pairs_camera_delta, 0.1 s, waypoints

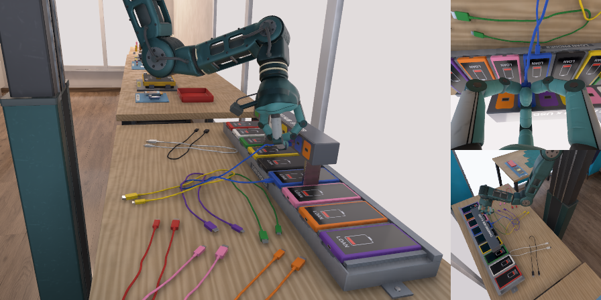R 139 -12 781, 26 86 44, 30 -50 81, 10, tips 0 -17 136, 16 9 137, 5 -3 127. Base. Camera 412, 4 -93 -36

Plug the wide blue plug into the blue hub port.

position x=+0 y=+0 z=+0 grip=-10 thumb thumb_x=+0 thumb_y=+10 thumb_z=-7 index index_x=-14 index_y=-8 index_z=-11 middle middle_x=-1 middle_y=+0 middle_z=+0 | base forward=+0 left=+0 turn_left=+0.0
